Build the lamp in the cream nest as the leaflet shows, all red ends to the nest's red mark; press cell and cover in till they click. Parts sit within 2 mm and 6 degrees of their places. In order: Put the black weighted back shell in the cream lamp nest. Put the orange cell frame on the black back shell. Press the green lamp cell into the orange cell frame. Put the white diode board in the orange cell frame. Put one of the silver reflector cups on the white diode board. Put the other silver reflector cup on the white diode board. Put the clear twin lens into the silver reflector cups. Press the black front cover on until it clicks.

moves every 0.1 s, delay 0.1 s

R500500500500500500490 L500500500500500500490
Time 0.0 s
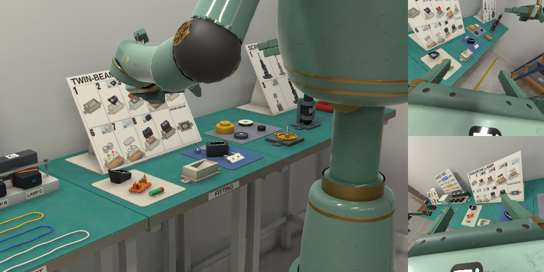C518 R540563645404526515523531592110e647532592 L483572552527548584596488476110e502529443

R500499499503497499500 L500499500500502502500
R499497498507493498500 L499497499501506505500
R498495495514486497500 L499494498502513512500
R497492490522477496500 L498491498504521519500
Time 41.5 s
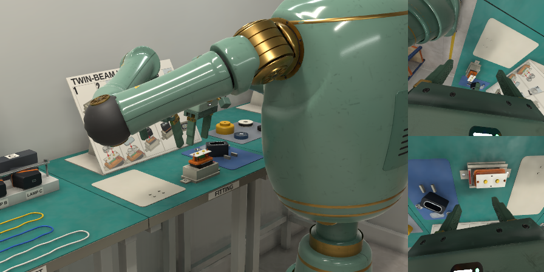C518 R495629641486599505451497413070e569589658 L474611585519593530416500554099e457570497

R499506533502483507460
R499507533502482507500
R499506533502482507500
R499507533502482506500
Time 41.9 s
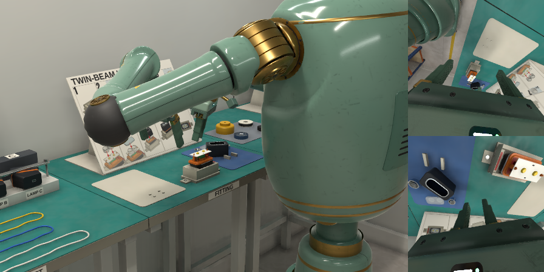C518 R495632656476597503475496403028e577591661 L474611585519593530416500554099e457570497

R499508533502483506500
R500512533502483507500
R500517532502483507500
R500520522502486506500
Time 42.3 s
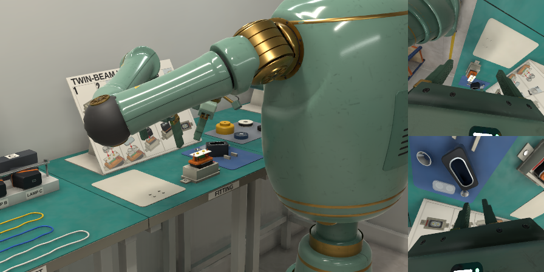C518 R494636670467594498500498400028e583591664 L474611585519593530416500554099e457570497

R500519512501491504500
R500512504501495502500
hold
hold
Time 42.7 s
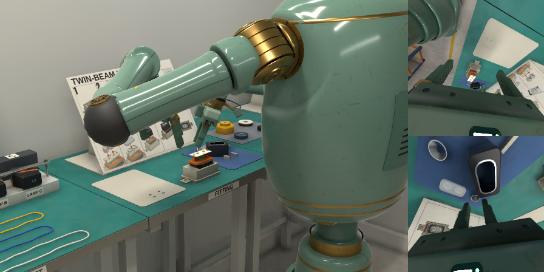C518 R494643675463593495513499401028e585592664 L474611585519593530416500554099e457570497

hold
R500506499
R499513499
R499514499
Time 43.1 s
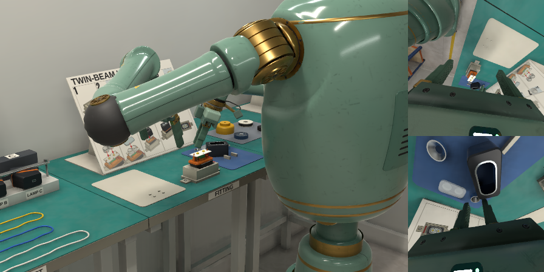C518 R494645675463593495513500401028e585593664 L474611585519593530416500554099e457570497

R500510499
hold
R500501500
hold
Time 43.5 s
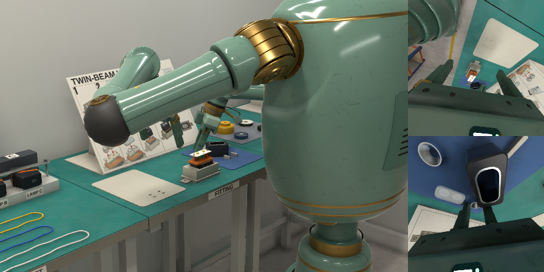C518 R494648674463593495513500401028e585594662 L474611585519593530416500554099e457570497

R500499500500500500490
hold
hold
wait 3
R500491499
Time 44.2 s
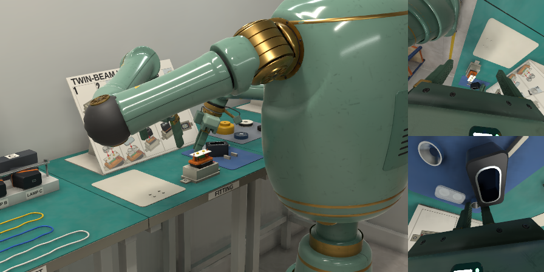C518 R494648674463593495513500401021e585594662 L474611585519593530416500554099e457570497

R500482497500499500500
R501472489500497500500
R501467479500494500500
R502471466500492500500
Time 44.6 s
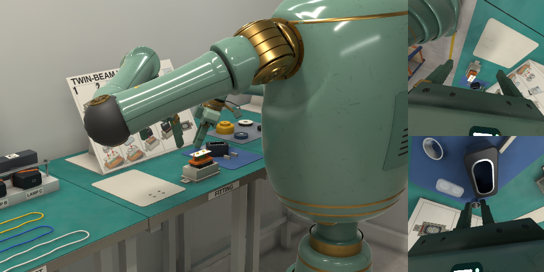C518 R494641673463593494514500401021e585593664 L474611585519593530416500554099e457570497

R501480456499491500500
R501487451499490500500
R502489449500489499500
R502490448500489499500
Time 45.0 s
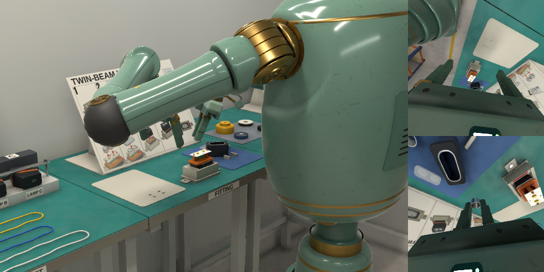C518 R494632656464593490526500404021e585592664 L474611585519593530416500554099e457570497

R502490448500489500500
R501490449500490500500e488505489
R501491452500491500500
R501496462499494500500
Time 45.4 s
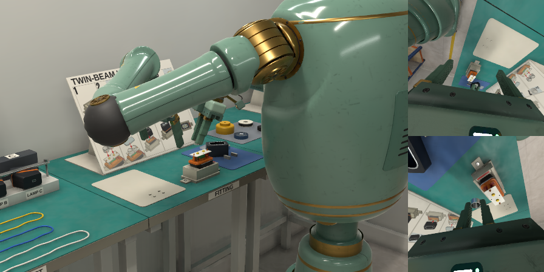C518 R495628635466593485541500409021e581594661 L474611585519593530416500554099e457570497

R501500475499496500500
R501501488
R501500496
hold
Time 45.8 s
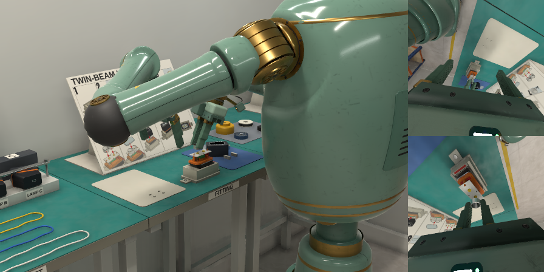C518 R495627623467593482547500412021e578595658 L474611585519593530416500554099e457570497

hold
R500505500500500499500
R500510500
R501510500
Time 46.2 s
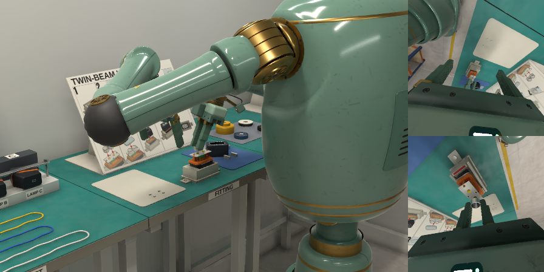C518 R495628623468593482547499412021e578595657 L474611585519593530416500554099e457570497

R501506500
hold
hold
hold
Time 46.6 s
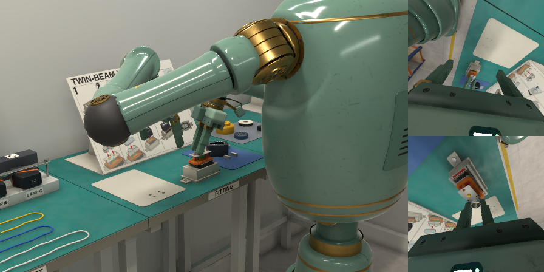C518 R495631623468593482547499412021e579596657 L474611585519593530416500554099e457570497

R500500500500500500509
hold
hold
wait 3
R501490501
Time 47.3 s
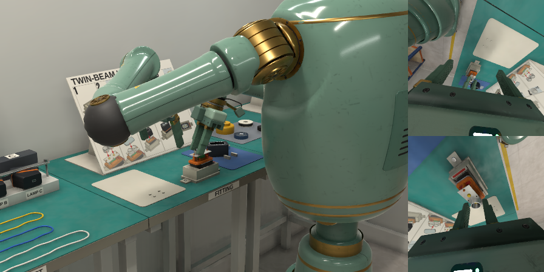C518 R495631623468593482547499412030e579596657 L474611585519593530416500554099e457570497

R503482506500502500500
R508483522500504500500
R515491538500506500503
R518499548500507500500e528497517
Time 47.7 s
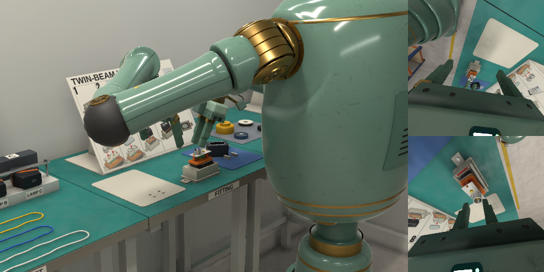C518 R496626627467593483544499410030e580594660 L474611585519593530416500554099e457570497

R519505550500508499500e530499513
R519508550500508499500
R519508551500509499500
R519508551500509499500
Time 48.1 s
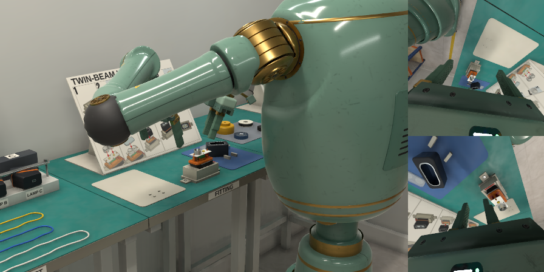C518 R504627648466593487534499406033e592592666 L474611585519593530416500554099e457570497

R519508551501509500500
R519509550501509500500
R518511548501508499500
R516517542500507499500
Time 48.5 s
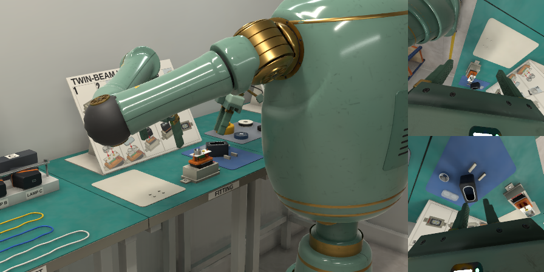C518 R512631669465593491521499402033e602590670 L474611585519593530416500554099e457570497

R513522535500507500500
R508524522501505500500
R504521510501503500500
R501513503
